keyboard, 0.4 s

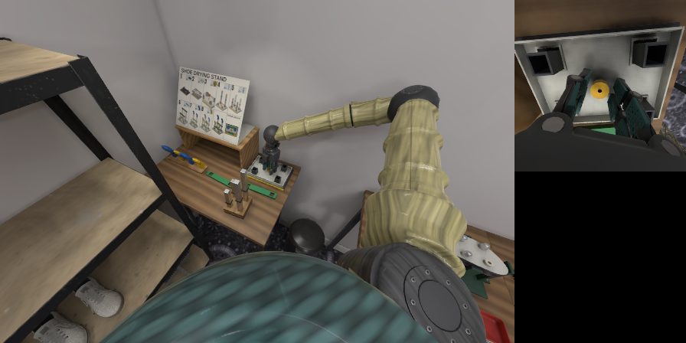R 71 710 659, 0 100 0, 66 0 -75, 40. Base. Head -25 48. Camera 756, 0 74 67, 100 0 0

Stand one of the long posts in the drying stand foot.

> a2 r33 s4 i1
